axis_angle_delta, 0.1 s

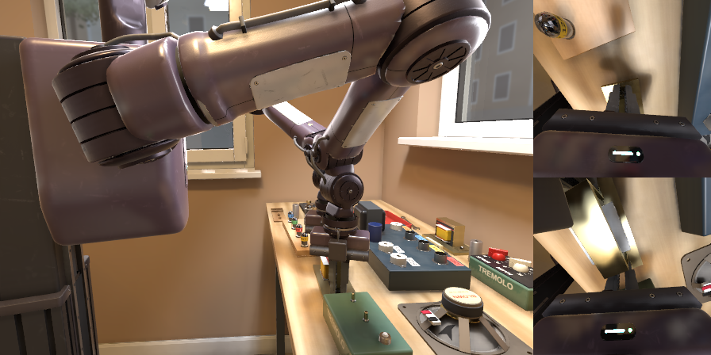R 423 -80 22, 0 0 -100, 80 -60 0, 9. L 468 38 22, 0 0 -100, 80 -61 0, 9. Base. Camera 120 -562 338, 30 94 -15, 95 -31 -2

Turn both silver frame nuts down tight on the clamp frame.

right position: -0.1 0.1 0.0; rotation: -0.02 -0.03 -1.00 11.4; gripper: 0.0
left position: 0.1 0.0 0.0; rotation: 0.00 0.00 -1.00 11.2; gripper: 0.0
